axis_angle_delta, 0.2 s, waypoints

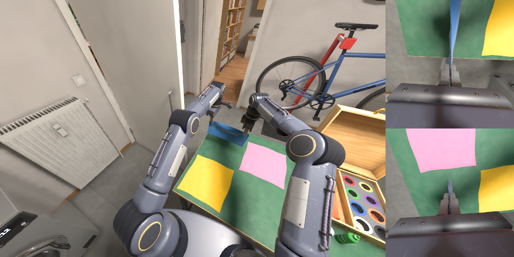R 633 -83 1051, 0 0 -100, -98 19 -1, 3. L 675 123 1052, 0 0 -100, -98 19 0, 3. Base. Head 20 45. Camera 51 28 1601, 66 24 -71, 34 -94 0

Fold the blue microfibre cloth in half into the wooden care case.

right position: 0.0 0.1 -0.1; gripper: 0.5
left position: 0.0 0.0 0.0; rotation: -0.11 -0.92 -0.38 0.1; gripper: 0.5
base: 0.0 0.0 0.0
